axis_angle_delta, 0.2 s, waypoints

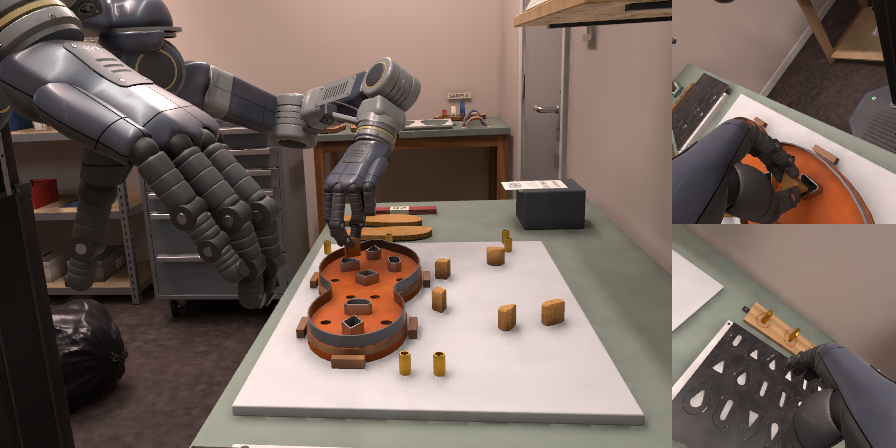R 418 -443 215, 0 0 -100, 100 0 0, 96, tips 15 -12 123, 21 106 124, 4 106 125, -13 107 122, -28 104 102. L 418 116 81, 0 0 -100, 39 92 0, 8, tips 15 -33 125, 24 -54 125, 6 -59 126, -10 -43 56, -22 -42 51. Base. Camera 593 -780 331, -20 95 -24, 98 20 -6

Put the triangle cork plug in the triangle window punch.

right position: 0.0 -0.1 0.0; rotation: -0.62 -0.78 0.08 0.1
left position: -0.4 0.2 -0.4; rotation: -0.01 0.03 -1.00 3.7; gripper: 0.0; thumb: 0.0 -0.8 -0.3; index: -0.1 0.3 -0.1; middle: 0.0 0.7 -0.3; ring: 0.0 0.0 0.0; little: 0.1 0.2 0.2
base: 0.0 0.0 0.0
